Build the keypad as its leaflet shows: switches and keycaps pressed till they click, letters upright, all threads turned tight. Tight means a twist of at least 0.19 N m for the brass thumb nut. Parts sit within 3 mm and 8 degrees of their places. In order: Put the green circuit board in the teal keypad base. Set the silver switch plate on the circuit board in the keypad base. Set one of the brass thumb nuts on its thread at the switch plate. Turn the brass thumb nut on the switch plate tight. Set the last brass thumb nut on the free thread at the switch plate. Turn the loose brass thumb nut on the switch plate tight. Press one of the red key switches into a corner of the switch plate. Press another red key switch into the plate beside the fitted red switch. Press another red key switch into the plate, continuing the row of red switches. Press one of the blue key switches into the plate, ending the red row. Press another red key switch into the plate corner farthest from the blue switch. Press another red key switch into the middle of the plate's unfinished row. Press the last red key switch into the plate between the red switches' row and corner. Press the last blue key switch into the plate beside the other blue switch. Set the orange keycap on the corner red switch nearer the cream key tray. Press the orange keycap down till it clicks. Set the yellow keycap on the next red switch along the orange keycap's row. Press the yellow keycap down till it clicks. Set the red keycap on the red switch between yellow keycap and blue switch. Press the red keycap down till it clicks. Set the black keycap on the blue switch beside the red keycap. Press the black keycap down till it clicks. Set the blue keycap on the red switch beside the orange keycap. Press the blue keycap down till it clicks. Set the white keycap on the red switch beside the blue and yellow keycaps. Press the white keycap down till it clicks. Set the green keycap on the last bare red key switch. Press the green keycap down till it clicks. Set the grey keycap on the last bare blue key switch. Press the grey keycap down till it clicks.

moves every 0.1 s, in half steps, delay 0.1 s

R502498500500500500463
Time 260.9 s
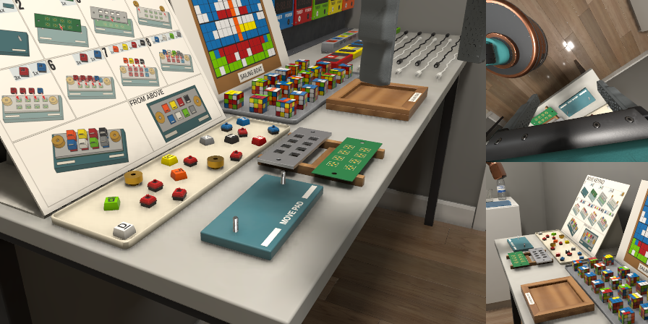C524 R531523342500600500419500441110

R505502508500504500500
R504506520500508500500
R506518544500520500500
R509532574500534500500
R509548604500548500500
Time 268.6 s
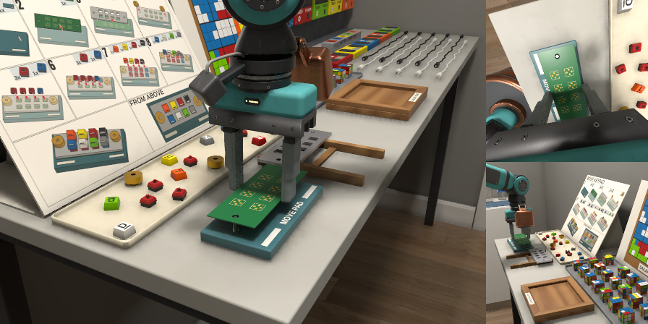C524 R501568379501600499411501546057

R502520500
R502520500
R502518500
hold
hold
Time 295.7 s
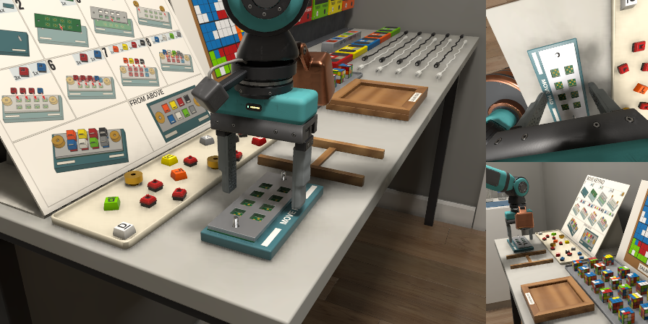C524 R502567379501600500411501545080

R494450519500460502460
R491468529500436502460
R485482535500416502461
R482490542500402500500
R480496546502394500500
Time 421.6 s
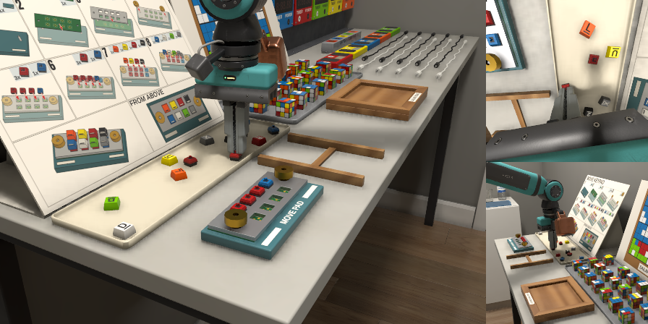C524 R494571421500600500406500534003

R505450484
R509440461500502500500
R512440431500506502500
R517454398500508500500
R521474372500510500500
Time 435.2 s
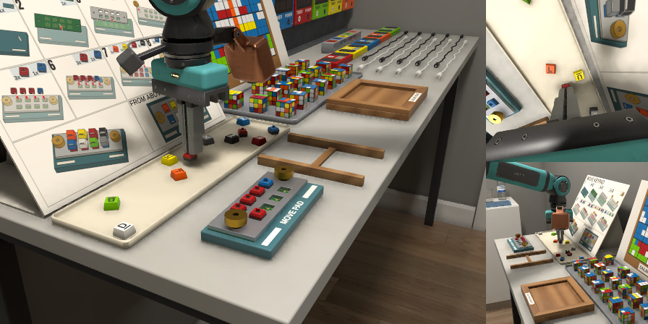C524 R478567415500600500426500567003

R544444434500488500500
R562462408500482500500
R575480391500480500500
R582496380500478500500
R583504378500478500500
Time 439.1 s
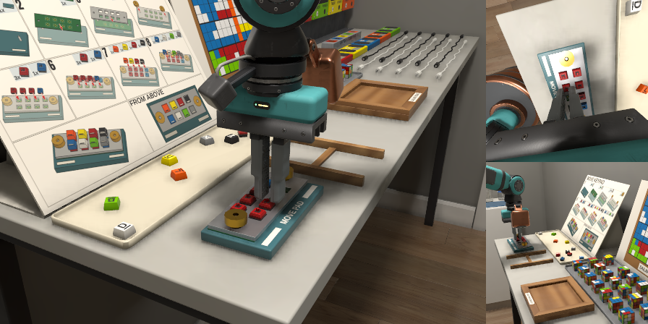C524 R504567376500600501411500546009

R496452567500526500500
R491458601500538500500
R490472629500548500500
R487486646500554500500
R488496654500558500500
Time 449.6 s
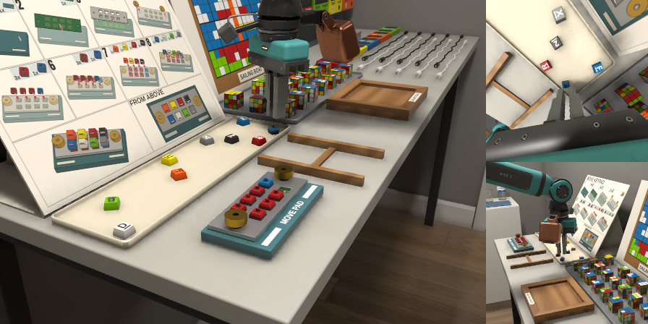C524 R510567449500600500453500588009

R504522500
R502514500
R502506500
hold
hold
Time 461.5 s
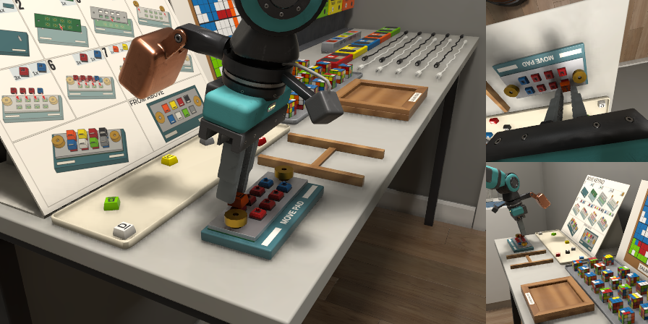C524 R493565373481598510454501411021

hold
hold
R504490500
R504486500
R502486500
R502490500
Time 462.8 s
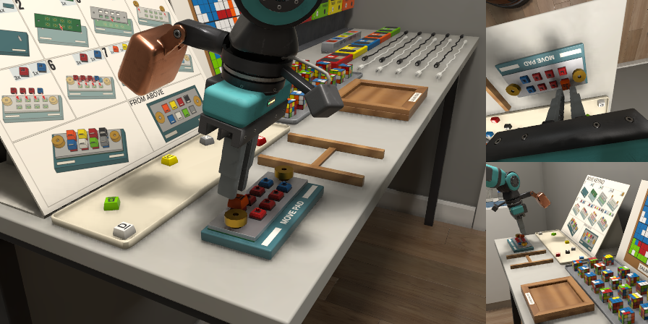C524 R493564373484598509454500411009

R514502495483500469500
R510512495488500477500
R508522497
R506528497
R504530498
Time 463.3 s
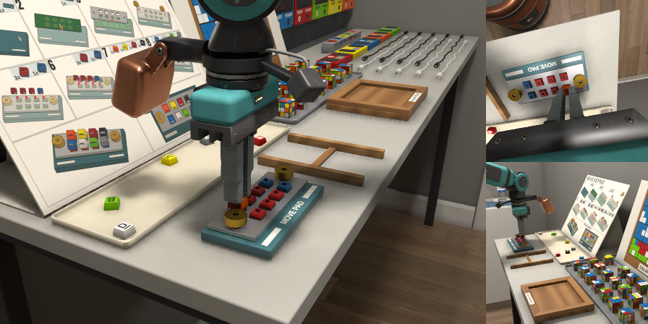C524 R494566372499600500454500411009

R504530498
R504528498
R504516498
R504504498
R504498498
R504492498
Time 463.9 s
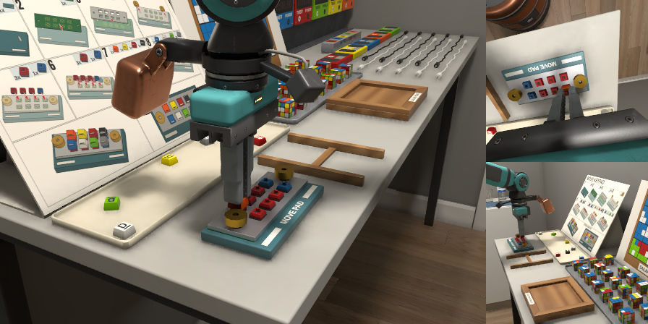C524 R494566372500600500454500411009

R504494498
R504498500
hold
hold
hold
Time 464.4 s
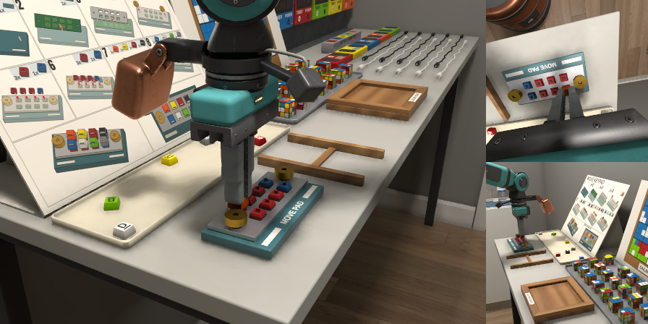C524 R495566372500600500454500411009

hold
R502494500
R500488502500498500500
R493476513500488502500
R484468528502474504500
R470470549503454506500
R458478568503436510515
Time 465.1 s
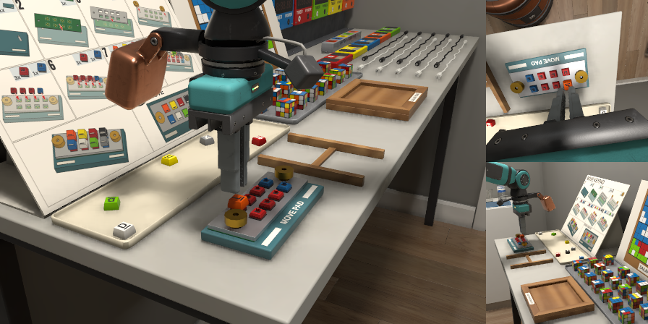C524 R492562375498600501464500407009

R447488583503420512500
R442496594501410514500
R439502598499406514500
R437506600497404514500
R437510602495404514500
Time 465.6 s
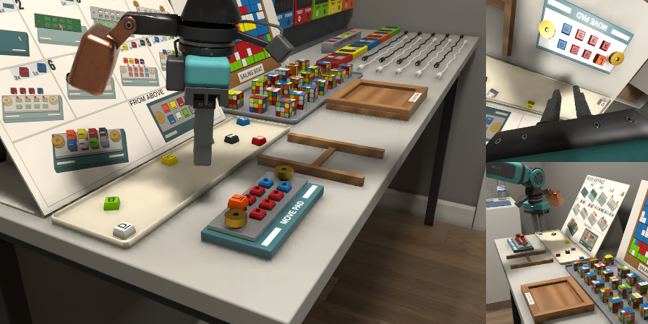C524 R481561393491600497523499403024

R439512600495404514500
R442514594493410513500
R447512583493420513500
R460510566495436509500
R474506547497456506500
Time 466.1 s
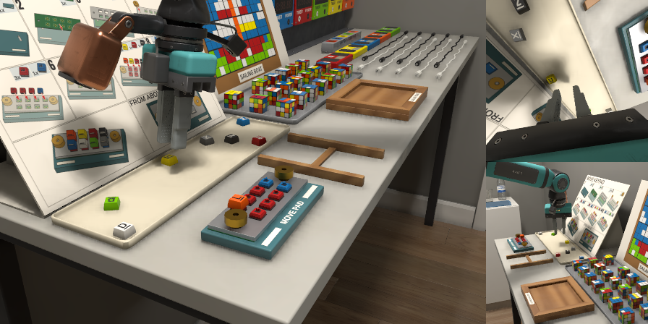C524 R469564411487598486573500432024

R486502525498474504500
R495500510
hold
R502496502
hold
hold
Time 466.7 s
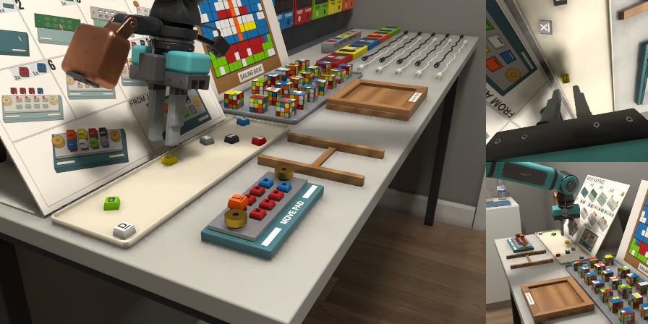C524 R467565415487598483581500441024

hold
R502510500
R504522500
R504532500
R504532500
R502524500
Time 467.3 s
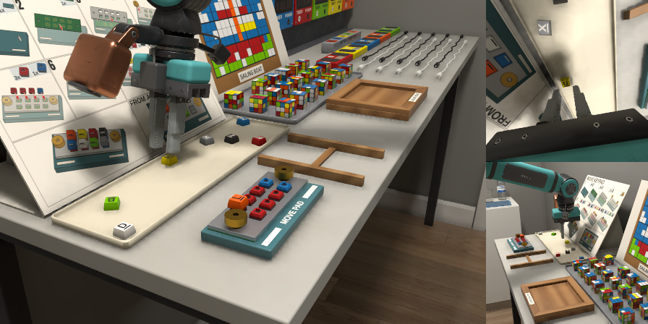C524 R467569415487598484581500441024

R502514500
hold
hold
hold
hold
R502498500500500500489
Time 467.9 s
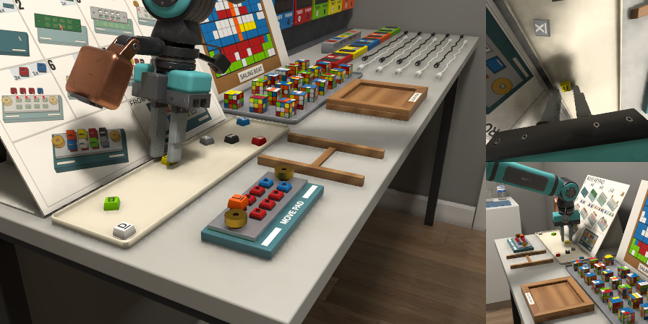C524 R467572415487598484581501441024

hold
hold
hold
R502492500
R502484500
R506470497500496500500
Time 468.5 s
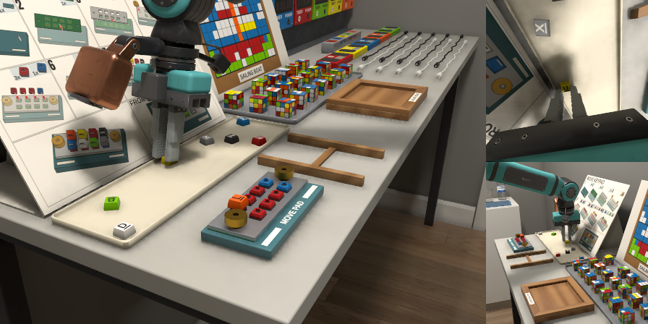C524 R467571415488598483581500441015

R509450491500490500500
R518438480500474500500
R531434465500454500500
R546446448500434500500
R558464435500418500500
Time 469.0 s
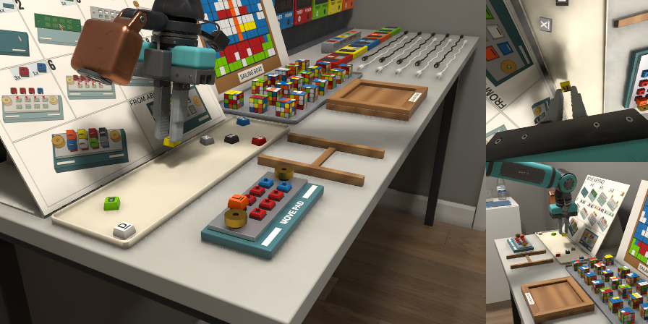C524 R471561410491598481591501459015

R566482426500406500500
R569492421500400500500
R569500421500398498500
R569504419500398498500
R571506421500398498500
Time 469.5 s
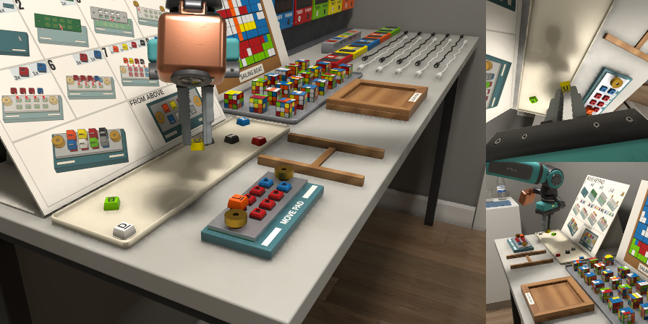C524 R482559397503598480598501518015

R571506419498398498500
R569508423498400498500
R564506428500406498500
R555506439500422500500
R542504454500442500500
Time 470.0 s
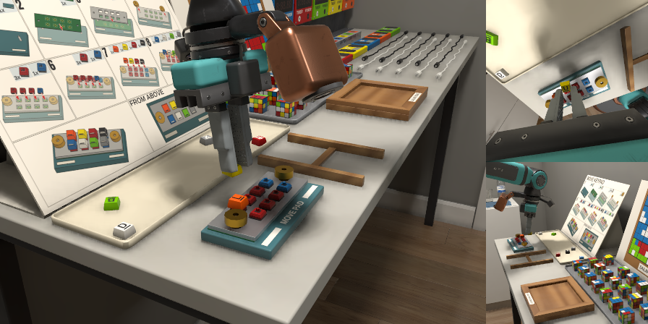C524 R496561380516598488561500579015

R530502471500462498500
R517498484
hold
hold
hold
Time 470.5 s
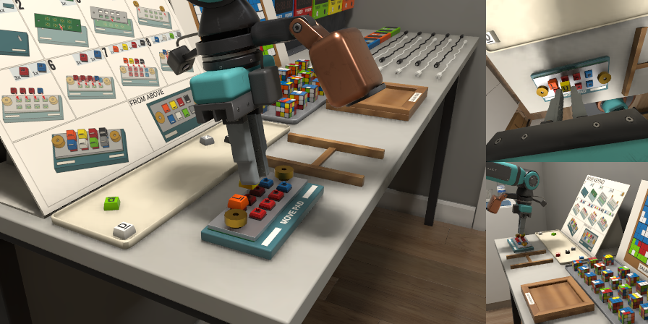C524 R500562377519598490547500588015

hold
R502502500
R500508500
R500512500
R500512500
R502510500
R504506500500500502505
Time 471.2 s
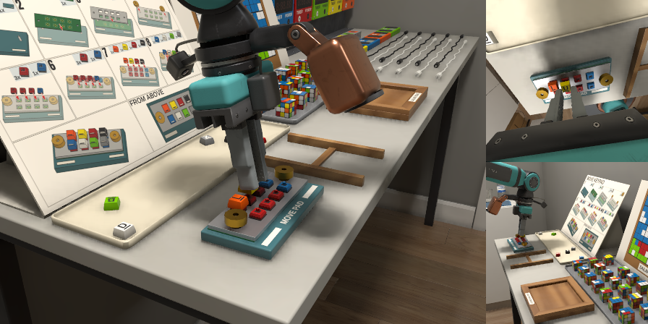C524 R499564377519598490547500588015

hold
hold
R502494500
R502490500
hold
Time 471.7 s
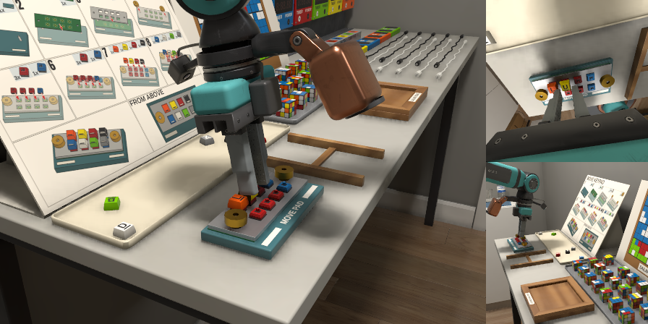C524 R500565377518598490547500588020

hold
hold
R502496500
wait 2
R498498500505500510489
R494500503510500519500
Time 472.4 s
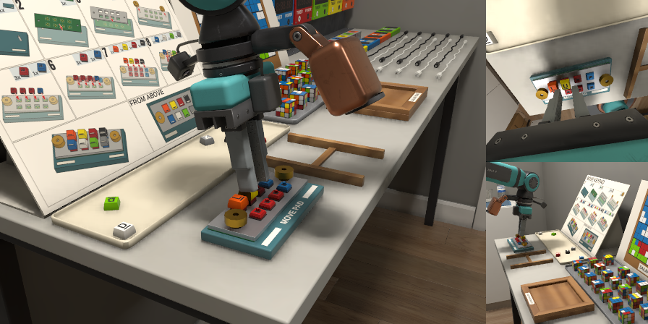C524 R500564377518598490547500588020

R492500505515500529500
R491502507517498531500
R492510505512500523500
R496522502507500513500
R500528502
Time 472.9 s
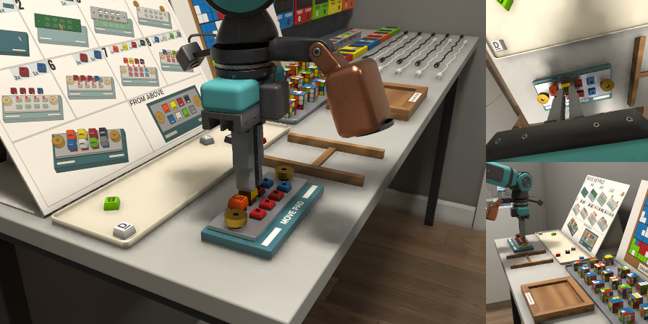C524 R498565377502600499547500589009

R502530500
R502530500
R500528500
R500516500
R500504500
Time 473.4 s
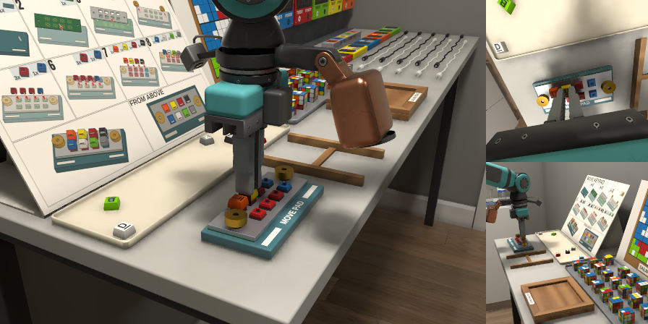C524 R498566378500600500547500588009

R500498500
R502494500
R502496500
R504498500
R504500500
hold
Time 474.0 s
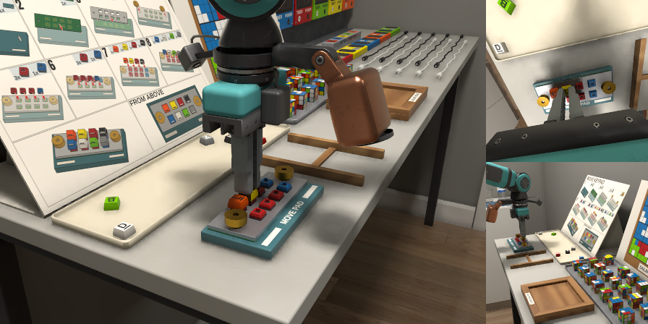C524 R497566378500600500547500588009

hold
R502494502
R505486506
R506474526500504498500
R508464549498508496515
R512468585495514492500
R514478615493520491500
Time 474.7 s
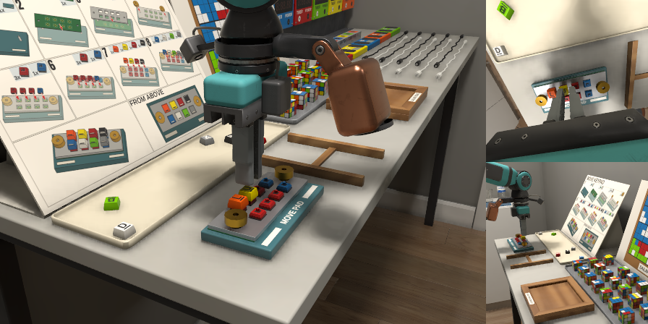C524 R498562382501600499549500587024

R519490639493524487500
R519500649493526487500
R520508653491528487500
R520514655491528487500
R519516649491526489500
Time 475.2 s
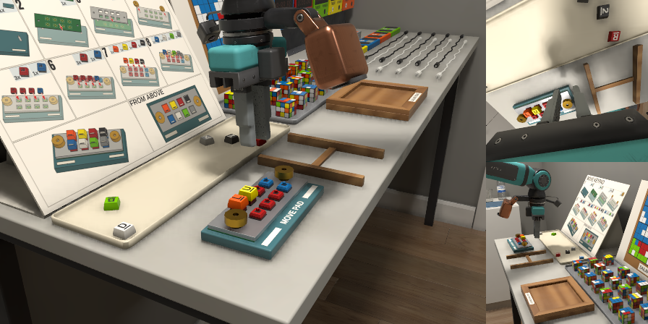C524 R501561410509599492563500578024

R520518637491524489500
R516514607493518493500
R513510577495514494500
R508504543
hold
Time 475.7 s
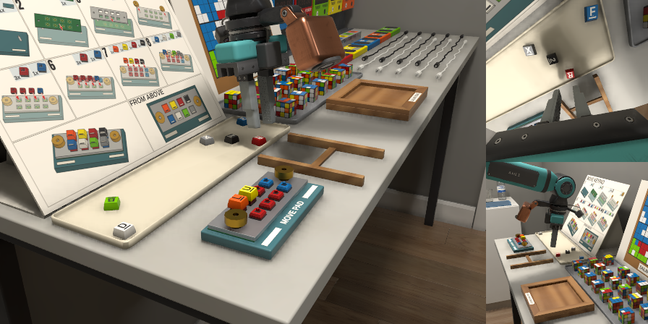C524 R504565433513598485573501568024

hold
hold
hold
R502510500500498500500
R504524500500496500500
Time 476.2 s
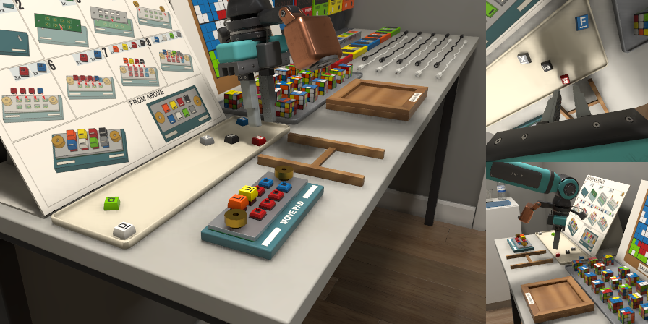C524 R504565434514598485574500568024

R504532500
R504532500
R502524500
R502514500
R502506500
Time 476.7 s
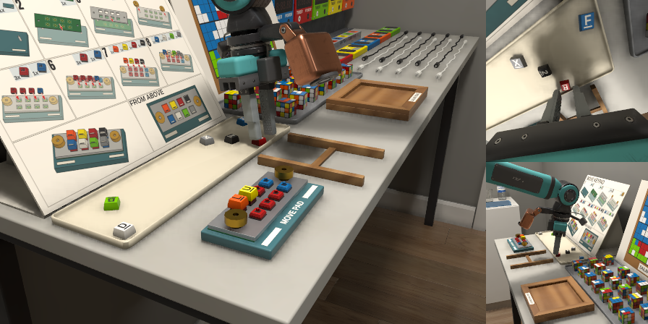C524 R504571434514598485572500569024

hold
hold
hold
R502498500500500500490
hold
hold
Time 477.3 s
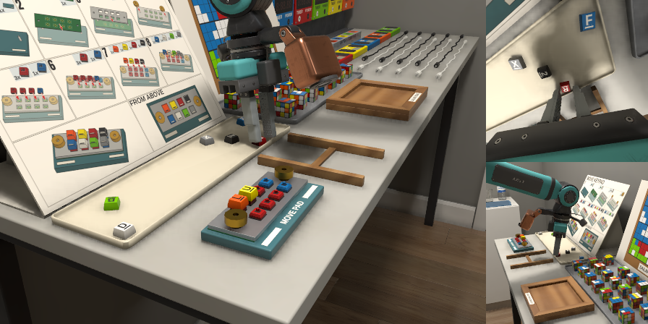C524 R504572434514598485572500569015

hold
R502496500
R502490500
R502480498
R502460496500506500500
R501444490500516500500
R500436478500534500500
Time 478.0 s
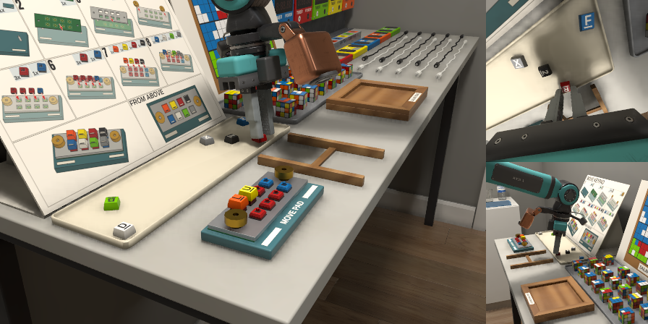C524 R504568434514598485573500568015

R499438466500554500500
R498454454500574500500
R497470446500588502500
R497486440500596502500
R496492436500600502500
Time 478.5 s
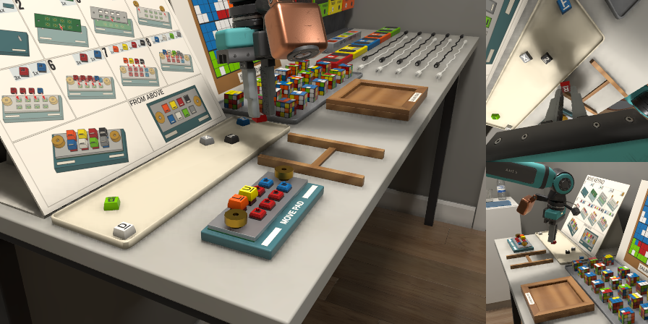C524 R503559426507598481595500531015

R494496436500600500500
R494496436498602502500
R494498438498602502500
R496498436498602502500
R496500436500602502500
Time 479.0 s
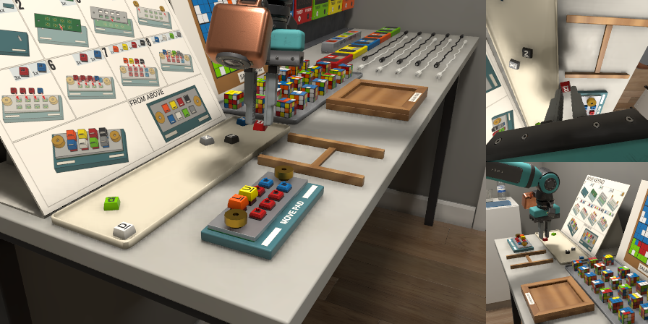C524 R502559414493598481593500462015

R496502436500600502500
R496502436500600502500
R496504436500602502500
R494504436500602502500
R494504436500602502500
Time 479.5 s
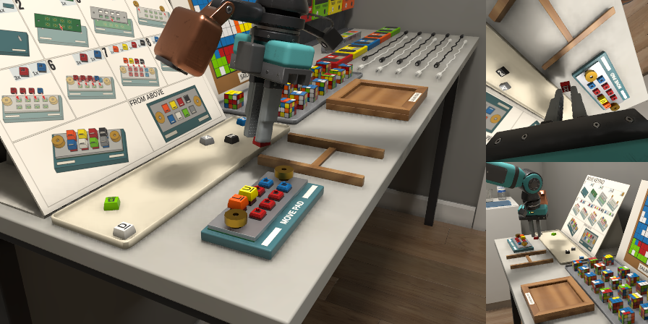C524 R500560401482598491546500411015

R494504436498602502500
R494502438498600502500
R497502440500596502500
R497502446500586502500
R498502456500568500500
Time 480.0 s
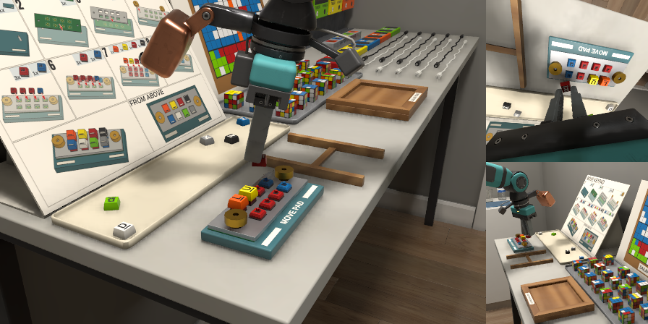C524 R499561390480598503486500401015

R499500470500548500500
R501500484500528500500
R501498492
hold
hold
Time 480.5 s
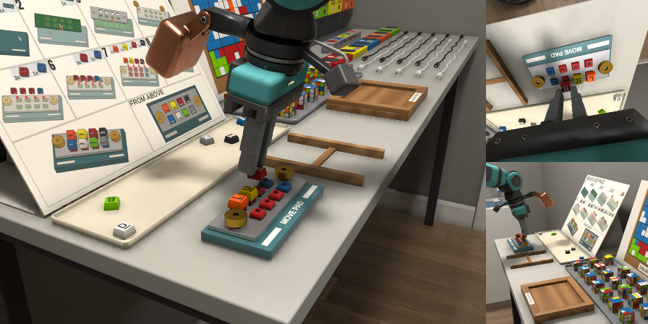C524 R498562384482598510454500411015

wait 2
R502502500
R504508500
R504512500
R504512500
R502510500
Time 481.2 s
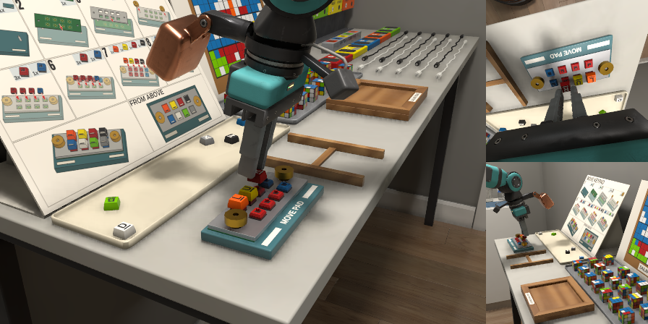C524 R498563384482598510454500411015

R502506500500502500505
hold
hold
R502494498
R502490498
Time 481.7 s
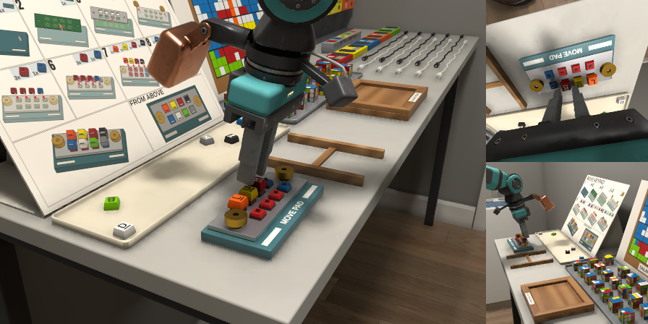C524 R498565384482598510453500412020

hold
hold
hold
hold
R508498497495500490489
